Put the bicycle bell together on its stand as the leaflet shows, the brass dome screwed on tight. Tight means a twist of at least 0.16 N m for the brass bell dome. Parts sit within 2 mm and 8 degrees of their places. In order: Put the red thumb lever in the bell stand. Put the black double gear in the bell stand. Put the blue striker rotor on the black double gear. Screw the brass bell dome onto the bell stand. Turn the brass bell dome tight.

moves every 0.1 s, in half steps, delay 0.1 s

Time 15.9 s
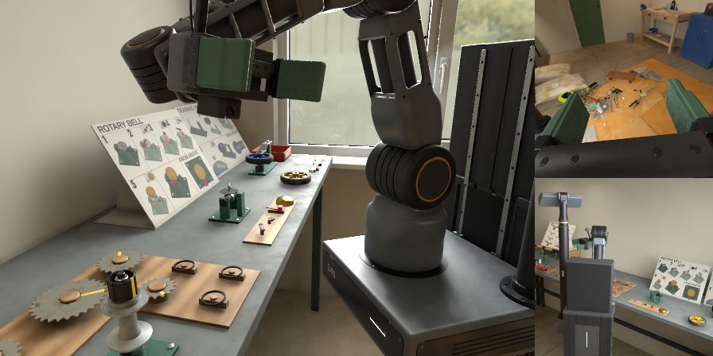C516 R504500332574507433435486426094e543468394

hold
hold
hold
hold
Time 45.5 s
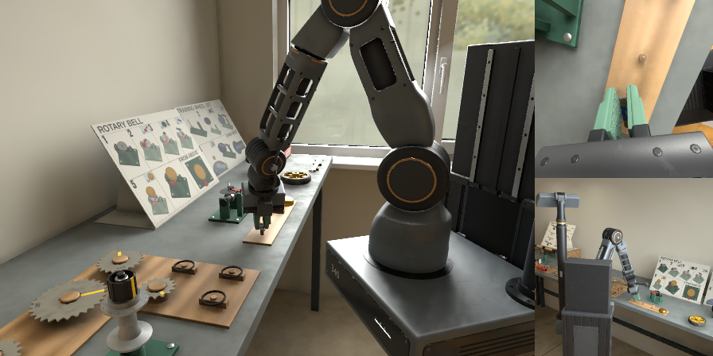C516 R495589455494593535599500516011e537470417

R499474503
R495464509500504500500
R485454529500512500500
R470450551500520500500
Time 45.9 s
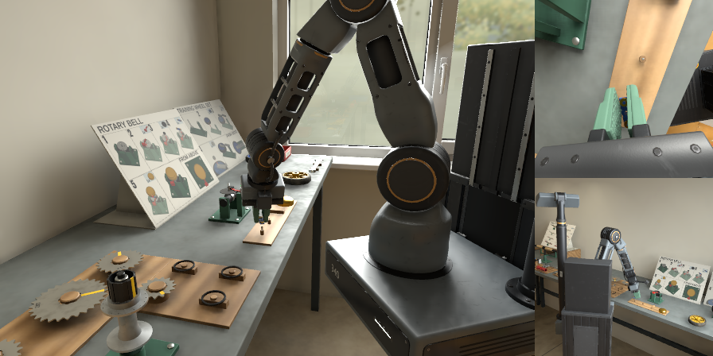C516 R495584455494593535599500515011e541469415

R459446569499528498500
R454446578500532500500
R451448584500534500500
R451458586500532500500
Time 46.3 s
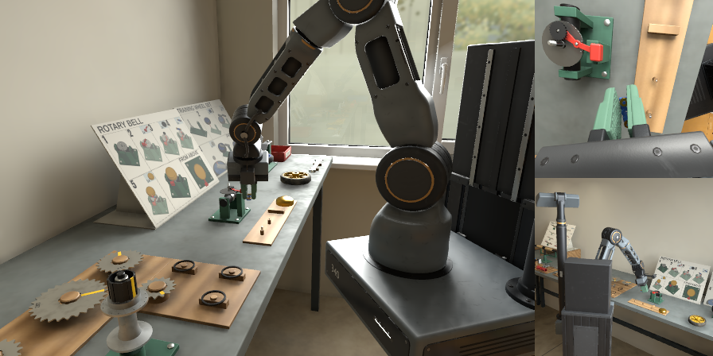C516 R487572469501594535600500497011e540469418

R452476583500530500500
R457494575500526500500
R470506551501518502500
R484510527503510501500
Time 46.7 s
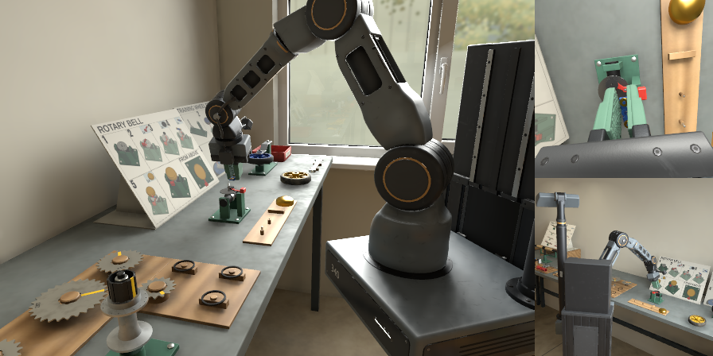C516 R476567487510594533596500473011e529477428

R495506509
hold
hold
hold
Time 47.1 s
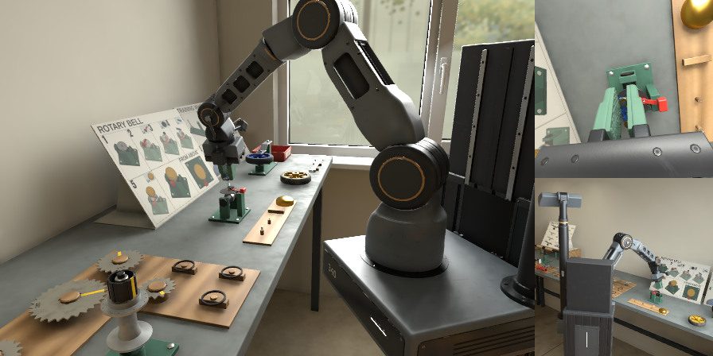C516 R473569490511594534596499470011e529477428

hold
hold
R507498492
R502504495500498500500
